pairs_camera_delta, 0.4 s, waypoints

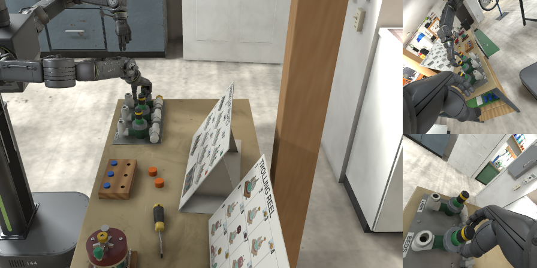R -245 -148 1767, -3 83 55, 53 -45 71, 43, tips 13 11 105, 20 66 105, 5 67 105, -8 34 56, -18 33 50. L -361 -398 1981, 0 83 56, -29 -54 79, 31, tips 13 -17 105, 20 -61 105, 6 -61 105, -9 -34 55, -18 -32 50. Base. Camera 995, 1 -83 -56

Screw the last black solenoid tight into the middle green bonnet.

R: position x=-1 y=-1 z=+0 rotation rx=-0.1 ry=+0.4 rz=+0.2 grip=-13 thumb thumb_x=-1 thumb_y=+6 thumb_z=+0 index index_x=+0 index_y=-7 index_z=+0 middle middle_x=+0 middle_y=-8 middle_z=+0 ring ring_x=+0 ring_y=+0 ring_z=-1 little little_x=+0 little_y=+0 little_z=+0 | L: position x=+0 y=+0 z=-1 rotation rx=-0.1 ry=+0.1 rz=+0.3 thumb thumb_x=+0 thumb_y=+0 thumb_z=+0 index index_x=+0 index_y=+1 index_z=+0 middle middle_x=+0 middle_y=+0 middle_z=+0 ring ring_x=+0 ring_y=+0 ring_z=-1 little little_x=+0 little_y=+0 little_z=+0 | base forward=+0 left=+0 turn_left=+0.0
